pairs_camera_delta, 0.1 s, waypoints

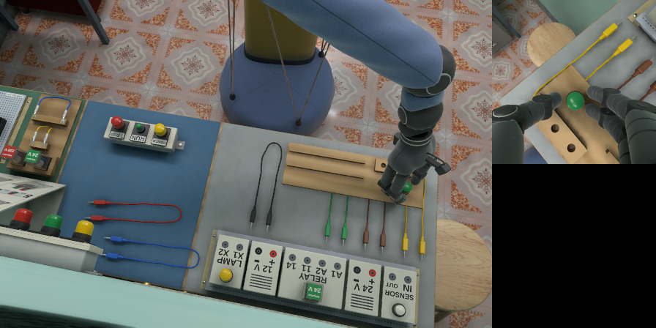R 390 52 943, 22 59 78, -82 54 -18, 36, tips 0 -30 177, 15 29 178, -15 29 178. Base. Camera 949, -2 -34 -94

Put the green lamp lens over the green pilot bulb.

position x=+0 y=+0 z=+0 rotation rx=-0.1 ry=+0.3 rz=+0.1 grip=-11 thumb thumb_x=+0 thumb_y=+5 thumb_z=+0 index index_x=+0 index_y=-5 index_z=+0 middle middle_x=+0 middle_y=-5 middle_z=+0 | base forward=+0 left=+0 turn_left=+0.0
